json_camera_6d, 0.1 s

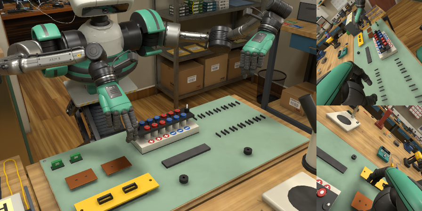R -95 68 861, 3 87 50, 52 41 -75, 66, tips 15 6 124, 24 87 126, 7 87 125, -10 40 66, -21 39 60. L 300 -109 1027, 3 87 49, 75 -34 57, 11, tips 15 -29 124, 16 -65 126, 6 -43 74, -10 -40 66, -22 -39 60. Base. Camera 1475, -3 -87 -49
{"right": {"position": [-0.095, 0.068, 0.861], "rotation": [0.851, -0.281, 0.444, 0.525, 0.409, -0.747], "gripper": 0.066, "thumb": [0.015, 0.006, 0.124], "index": [0.024, 0.087, 0.126], "middle": [0.007, 0.087, 0.125], "ring": [-0.010, 0.040, 0.066], "little": [-0.021, 0.039, 0.060]}, "left": {"position": [0.300, -0.109, 1.027], "rotation": [-0.663, -0.346, 0.663, 0.748, -0.344, 0.568], "gripper": 0.011, "thumb": [0.015, -0.029, 0.124], "index": [0.016, -0.065, 0.126], "middle": [0.006, -0.043, 0.074], "ring": [-0.010, -0.040, 0.066], "little": [-0.022, -0.039, 0.060]}, "base": [0.000, 0.000, 0.000]}

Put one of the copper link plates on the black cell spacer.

{"right": {"position": [-0.112, 0.110, 0.861], "rotation": [0.851, -0.279, 0.444, 0.524, 0.407, -0.749], "gripper": 0.066, "thumb": [0.015, 0.006, 0.124], "index": [0.024, 0.088, 0.125], "middle": [0.007, 0.087, 0.125], "ring": [-0.010, 0.040, 0.066], "little": [-0.021, 0.039, 0.060]}, "left": {"position": [0.300, -0.108, 1.027], "rotation": [-0.663, -0.347, 0.663, 0.748, -0.345, 0.568], "gripper": 0.011, "thumb": [0.015, -0.029, 0.124], "index": [0.015, -0.065, 0.126], "middle": [0.006, -0.043, 0.074], "ring": [-0.010, -0.040, 0.066], "little": [-0.021, -0.039, 0.059]}, "base": [0.000, 0.000, 0.000]}
